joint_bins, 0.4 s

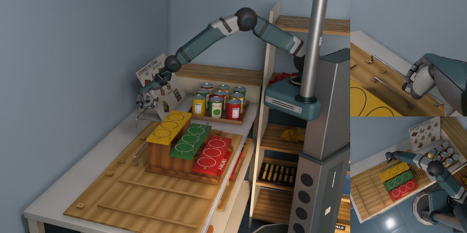R joints -53 52 76 16 26, 469 582 226, -19 18 -96, 84 53 -6, 0, tips 18 37 106, 19 52 108, 7 45 63. Torso joints 805. Base. Camera -896 1641 969, 68 -61 -41, -67 -75 1

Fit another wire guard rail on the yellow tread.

119 83 202 102 141 1 128 129 127 129 126 127 128 128 128 128 128 128 128
